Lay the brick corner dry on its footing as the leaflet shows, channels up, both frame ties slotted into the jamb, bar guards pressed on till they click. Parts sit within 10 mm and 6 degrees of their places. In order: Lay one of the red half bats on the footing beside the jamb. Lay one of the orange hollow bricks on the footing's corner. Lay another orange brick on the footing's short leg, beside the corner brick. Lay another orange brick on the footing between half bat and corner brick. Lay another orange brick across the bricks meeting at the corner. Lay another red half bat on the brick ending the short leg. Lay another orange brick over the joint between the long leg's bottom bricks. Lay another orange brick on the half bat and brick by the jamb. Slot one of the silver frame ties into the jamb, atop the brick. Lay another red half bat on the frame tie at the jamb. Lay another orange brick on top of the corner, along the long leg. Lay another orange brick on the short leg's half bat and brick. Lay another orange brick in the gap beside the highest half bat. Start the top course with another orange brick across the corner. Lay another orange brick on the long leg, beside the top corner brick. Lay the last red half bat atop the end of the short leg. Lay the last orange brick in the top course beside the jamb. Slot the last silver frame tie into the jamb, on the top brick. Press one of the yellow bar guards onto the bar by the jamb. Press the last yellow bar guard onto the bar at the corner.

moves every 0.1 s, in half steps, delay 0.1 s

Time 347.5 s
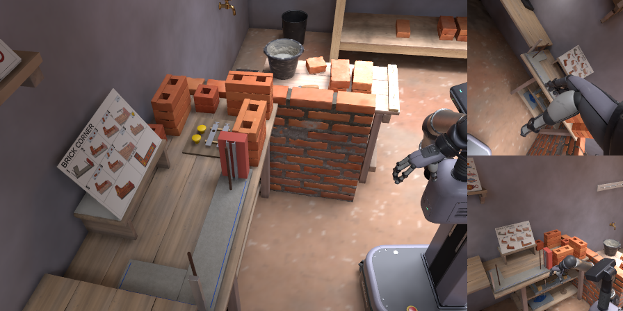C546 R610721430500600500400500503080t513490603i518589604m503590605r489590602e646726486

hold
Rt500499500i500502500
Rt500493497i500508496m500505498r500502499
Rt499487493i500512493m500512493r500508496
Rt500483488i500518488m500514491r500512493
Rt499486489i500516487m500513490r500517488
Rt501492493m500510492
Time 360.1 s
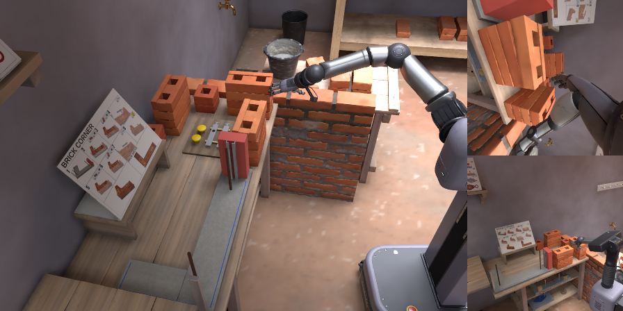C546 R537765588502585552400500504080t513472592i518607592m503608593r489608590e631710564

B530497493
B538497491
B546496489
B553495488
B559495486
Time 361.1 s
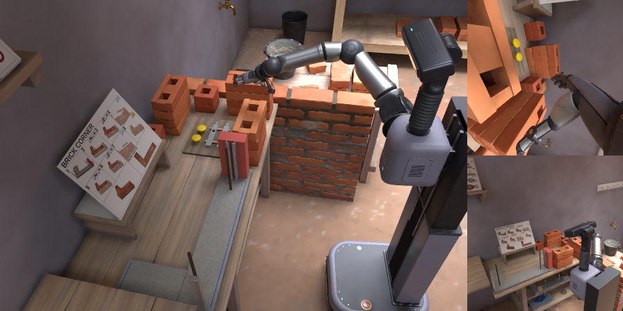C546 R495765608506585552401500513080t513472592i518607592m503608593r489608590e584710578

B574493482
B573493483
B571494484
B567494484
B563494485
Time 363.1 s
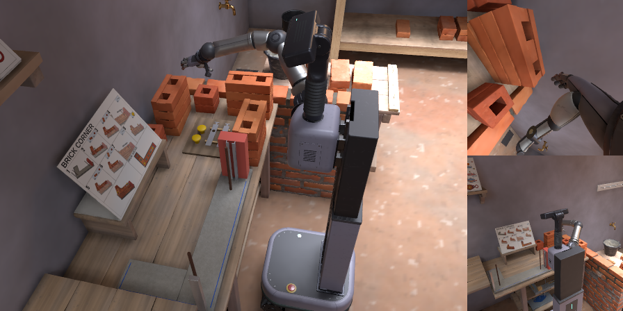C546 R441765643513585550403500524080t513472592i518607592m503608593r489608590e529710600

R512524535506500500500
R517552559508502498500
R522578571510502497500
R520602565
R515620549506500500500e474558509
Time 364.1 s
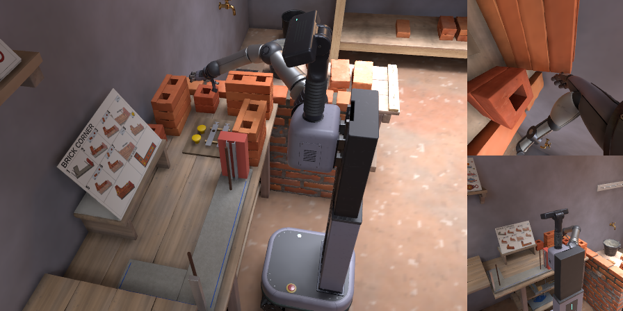C546 R445798657515582555403500526080t513471592i518607592m503608593r489608590e521726601

hold
hold
hold
hold
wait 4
R502518500
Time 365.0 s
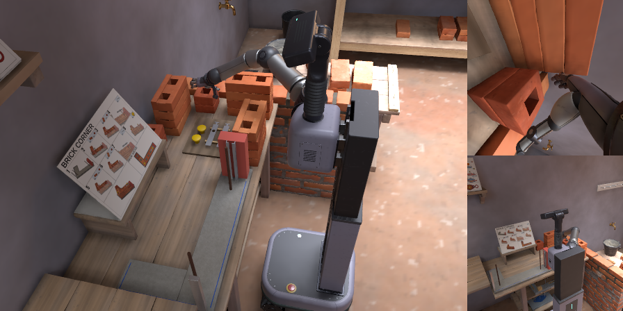C546 R445803657514582555403500525080t513471592i518607592m503608593r489608590e520728601

R502536502
R502552502502500498500
R500552502
R500538500
hold
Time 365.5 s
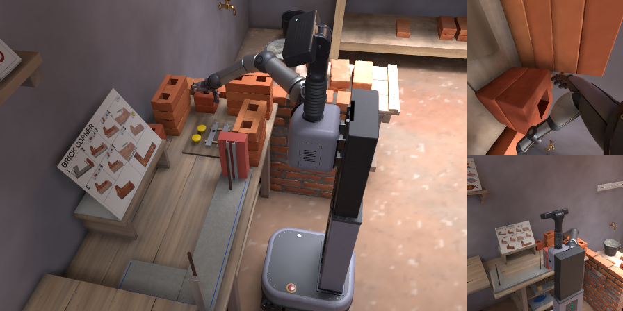C546 R445812658515582556403501526080t513471592i518607592m503608593r489608590e517734600

hold
hold
hold
Rt500505504i500501500m500495504r500495504
hold
Rm500495504r500495504
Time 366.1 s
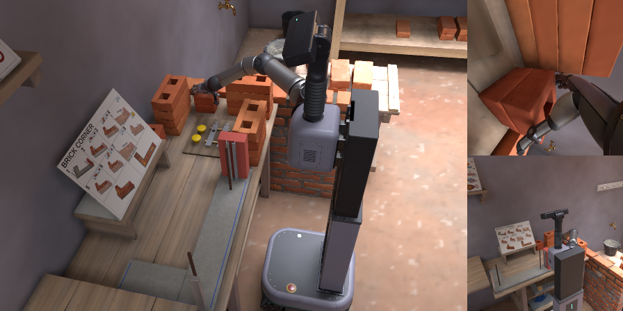C546 R445813658515582556403500525080t513475594i517608591m503604596r489605593e516734600

Rm500495504r500495504
Rm500495504r500495504
Rt500501501m500499500r500494504
Rt500502501r500494504
Rt500503502r500499500
hold
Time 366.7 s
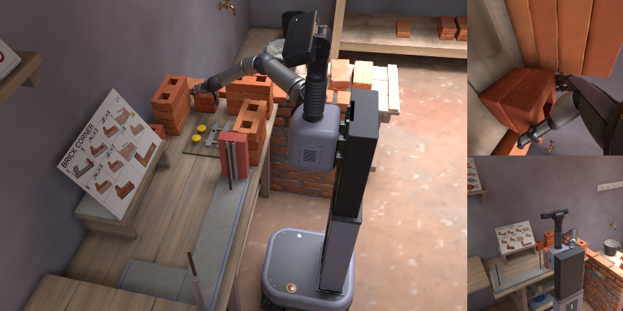C546 R445813658515582556403500525080t513479598i517608592m503602598r489600597e516734600

Rt500503502
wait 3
Rt500503502i500496503m500498501
Rt501514505i500489506m500494502r500496501
Rt501527507i500484508m500490503r500494502
Rt502531505i500483507m500488502
R504498500t502529505i500484507m500487503r501496502
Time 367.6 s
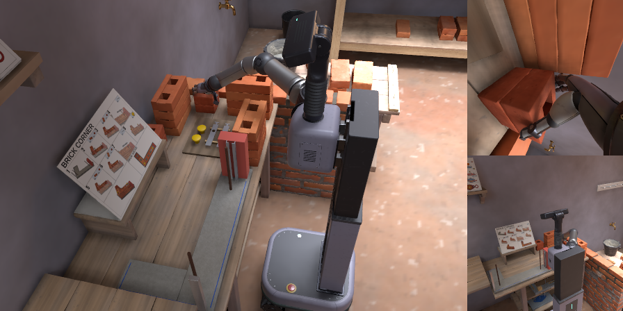C546 R445812657515582556403500526080t512488601i517603595m503601599r489596598e516734600

R502498500t502523504i500486506
R502494500t502523504m500486503r501497502
R502492500500500500500t501523504i500486506r501496502
R502488498
R504484498
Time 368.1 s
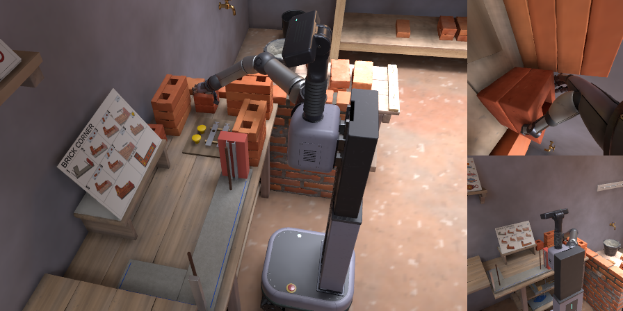C546 R445812658515582556403500525080t514491602i518601595m504600599r490595599e517734600

R502478498t499524504m499486503r500499500
R502464494
R501446488
R502428468t496526503i500488505
R505412438e545440514
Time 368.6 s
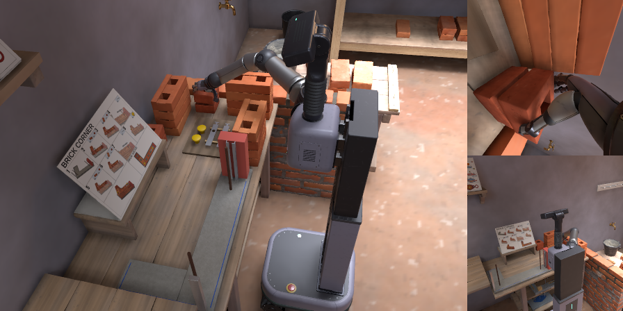C546 R445806657515582555403501525080t516489602i517601595m504599600r490594599e519729601

R509404409t495526503r500499501e553434513
R510402391e555434509
R510402385
R510404383500498500500t495526503i501489505r500503499
R510404383
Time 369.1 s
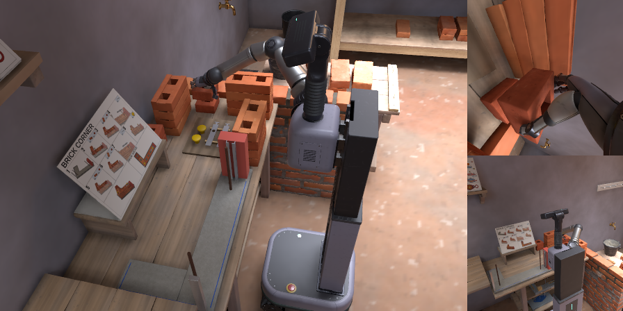C546 R446789638515582555403500525080t515490602i517601596m504599600r490594600e529716602

R512406383
R512404381
R512406381
R512406381e511450477
R512406383502500500500
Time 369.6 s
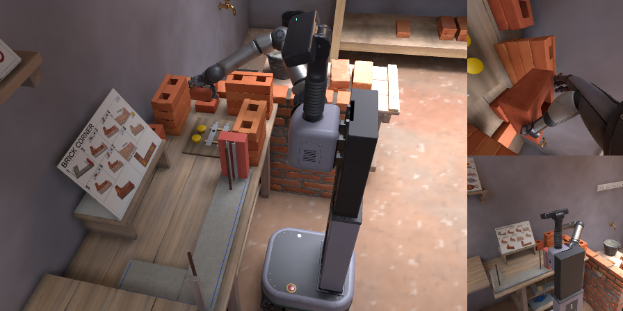C546 R448771615514582555403500524080t514490602i518601596m505599600r489597599e533705599

R512406383
R512406383502498500500
R510416393
R509430411t496525503i501490504m499486502r500499500
R507450440
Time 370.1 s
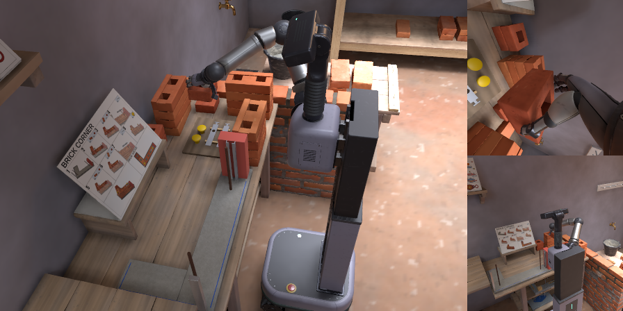C546 R450755594514582556403500524080t514490602i518601596m505599600r489596599e534695592

R504470466
Rm498485503r500498501
hold
hold
Rt497525503i500491504r500502499
B497505500
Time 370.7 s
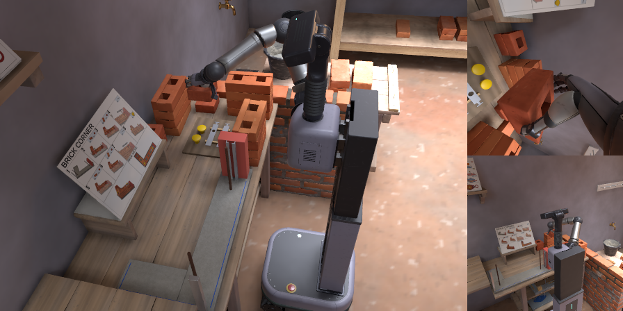C546 R450752591514582556403500524080t513490602i519600595m505599600r490594599e533693590

B492514500
R504492492r500499500 B486525499
Rr500497501 B480534499
B475542499
B471549499
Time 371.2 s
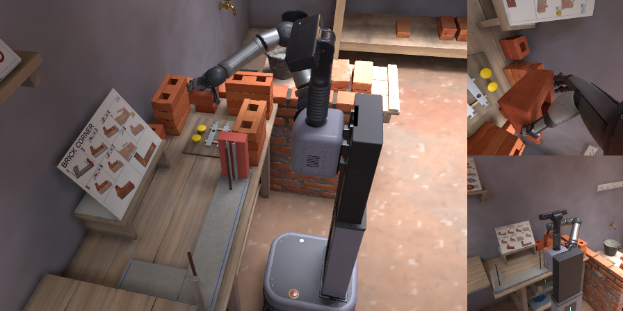C546 R454752579514582556403500524080t513490602i519601595m505599600r490594599e538693575

Rt498525503r500501500 B468555498
B466559498
B465561498
Ri500492504m498484503r500502499 B465560498
B466558498
